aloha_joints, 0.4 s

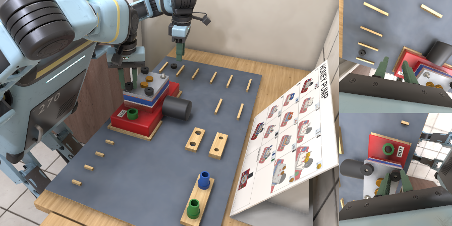R joints 159 -5 -102 103 -51 69 159, 310 102 142, 0 0 -100, -89 -46 0, 27. L joints 125 70 -74 121 105 -109 -117, 398 341 155, 0 0 -100, 16 -99 0, 39. Torso joints 397. Base. Camera 714 -551 626, -29 73 -62, 92 38 1
[2.189, 1.225, -1.283, 2.103, 1.838, -1.902, -2.049, 0.35, 2.768, -0.086, -1.776, 1.795, -0.888, 1.210, 2.770, 0.25, 0.397, 0.000, 0.000, 0.000]

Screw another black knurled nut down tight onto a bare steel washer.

[2.189, 1.224, -1.283, 2.103, 1.838, -1.902, -2.049, 0.35, 2.645, -0.065, -1.679, 1.795, -1.005, 1.318, 2.185, 0.38, 0.397, 0.000, 0.000, 0.000]
